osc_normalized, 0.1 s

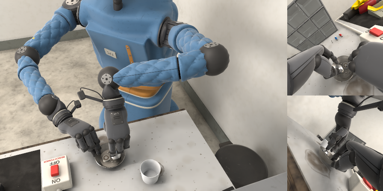R 680 188 26, 24 61 -76, 13 75 64, 0, tips 16 40 123, 24 52 125, 6 45 64, -14 43 57. L 655 244 48, 6 -3 -100, -70 -71 -2, 5, tips 17 -31 124, 25 -62 125, 6 -44 75, -13 -40 67. Camera 1032 535 705, -66 -33 -68, -45 89 0

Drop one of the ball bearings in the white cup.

[0.000, 0.000, 0.000, 0.000, 0.000, 0.000, 1.00, 0.000, 0.000, 0.000, 0.000, 0.000, 0.000, 0.000, 0.000, 0.000, 0.000, 0.000, 0.000, 0.031, -0.027, -0.027, -0.003, -0.005, -0.033, 0.88, 0.000, 0.000, 0.000, 0.000, 0.000, 0.000, 0.000, 0.000, 0.000, 0.000, 0.000, 0.000]
